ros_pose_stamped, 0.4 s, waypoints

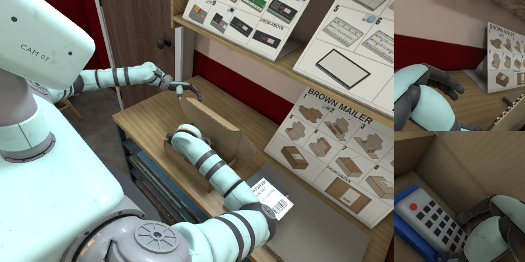R 442 -4 879, 1 0 -100, 100 -1 1, 37, tips 13 14 104, 17 63 105, 3 64 105. L 530 147 997, -18 -88 -43, -98 22 -3, 49, tips 12 -9 104, 18 -71 106, 4 -70 105. Base. Camera 43 -311 1536, 52 45 -72, 71 -70 7
right_pose: {position: {x: 0.4419, y: -0.0035, z: 0.8794}, orientation: {x: 0.710, y: 0.704, z: 0.002, w: 0.002}}
right_gripper: {position: 0.0366}
right_thumb: {thumb_x: 0.0131, thumb_y: 0.0141, thumb_z: 0.1037}
right_index: {index_x: 0.0174, index_y: 0.0630, index_z: 0.1052}
right_middle: {middle_x: 0.0035, middle_y: 0.0636, middle_z: 0.1050}
left_pose: {position: {x: 0.5299, y: 0.1470, z: 0.9973}, orientation: {x: 0.522, y: -0.666, z: 0.343, w: 0.408}}
left_gripper: {position: 0.0492}
left_thumb: {thumb_x: 0.0124, thumb_y: -0.0088, thumb_z: 0.1044}
left_index: {index_x: 0.0178, index_y: -0.0707, index_z: 0.1056}
left_middle: {middle_x: 0.0037, middle_y: -0.0705, middle_z: 0.1054}
base: {forward: 0.0000, left: 0.0000, turn_left: 0.000}

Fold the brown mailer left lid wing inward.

right_pose: {position: {x: 0.4417, y: -0.0044, z: 0.8738}, orientation: {x: 0.705, y: 0.709, z: 0.001, w: -0.001}}
right_gripper: {position: 0.0221}
right_thumb: {thumb_x: 0.0157, thumb_y: 0.0340, thumb_z: 0.0993}
right_index: {index_x: 0.0169, index_y: 0.0498, index_z: 0.1023}
right_middle: {middle_x: 0.0039, middle_y: 0.0581, middle_z: 0.1041}
left_pose: {position: {x: 0.4891, y: 0.1263, z: 0.9951}, orientation: {x: 0.509, y: -0.681, z: 0.364, w: 0.380}}
left_thumb: {thumb_x: 0.0125, thumb_y: -0.0073, thumb_z: 0.1044}
left_index: {index_x: 0.0174, index_y: -0.0699, index_z: 0.1049}
left_middle: {middle_x: 0.0037, middle_y: -0.0702, middle_z: 0.1055}
base: {forward: 0.0000, left: -0.0008, turn_left: 0.000}
